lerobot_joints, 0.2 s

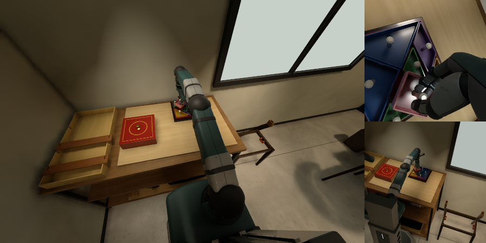R joints -1 63 37 85 158, 752 7 126, 48 23 -84, -79 -31 -53, 12, tips 16 32 124, 24 58 126, 6 59 125. Torso joints 581. Base. Camera 17 156 731, 64 -14 -75, -22 -98 0
{"j1.pos": -0.6, "j2.pos": 63.0, "j3.pos": 36.6, "j4.pos": 85.4, "j5.pos": 157.9, "grip.pos": 12, "thumb_x.pos": 15.6, "thumb_y.pos": 31.6, "thumb_z.pos": 124.4, "index_x.pos": 24.0, "index_y.pos": 57.6, "index_z.pos": 125.7, "middle_x.pos": 5.9, "middle_y.pos": 59.3, "middle_z.pos": 125.1, "t1.pos": 581.4, "forward.pos": 0.0, "left.pos": 0.0, "turn_left.pos": 0.0}

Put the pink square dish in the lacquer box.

{"j1.pos": -0.6, "j2.pos": 63.8, "j3.pos": 37.7, "j4.pos": 82.9, "j5.pos": 157.9, "grip.pos": 10, "thumb_x.pos": 15.6, "thumb_y.pos": 32.6, "thumb_z.pos": 124.4, "index_x.pos": 23.6, "index_y.pos": 56.2, "index_z.pos": 125.3, "middle_x.pos": 5.9, "middle_y.pos": 59.0, "middle_z.pos": 125.0, "t1.pos": 581.5, "forward.pos": 0.0, "left.pos": 0.0, "turn_left.pos": 0.0}
